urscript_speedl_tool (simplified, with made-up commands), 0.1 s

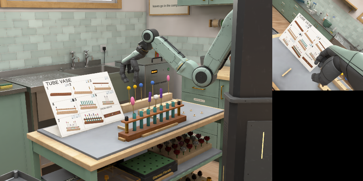R -35 331 1744, 3 100 -3, -83 4 55, 33, tips 19 30 149, 31 82 150, 9 82 150, -13 48 80. Base. Camera 592, 0 22 98, 100 1 0

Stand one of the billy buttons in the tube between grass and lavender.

speedl(in_tool([-0.187, 0.150, 0.018, -0.02, 0.00, 0.17]), a=5)
rq_move(182)
set_thumb([0.000, 0.000, 0.000])
set_index([0.000, 0.000, 0.000])
set_middle([0.000, 0.000, 0.000])
set_ring([0.000, 0.000, 0.000])
set_base([0.000, 0.000, 0.00])
